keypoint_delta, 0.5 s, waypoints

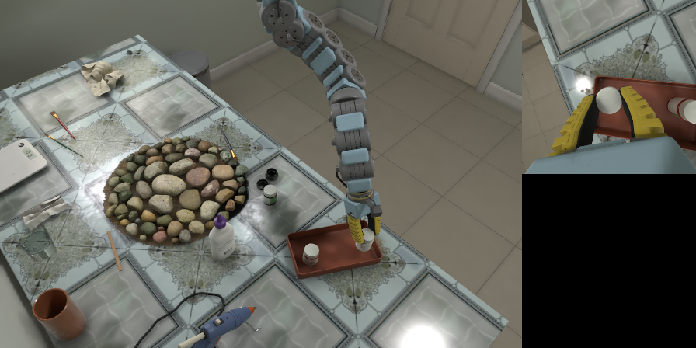R 300 988 622, 24 90 -36, -84 1 -54, 36. Base. Camera 1085, 0 76 65, 100 -1 0

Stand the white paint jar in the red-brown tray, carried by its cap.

R501538495494500494509500504 B500500500
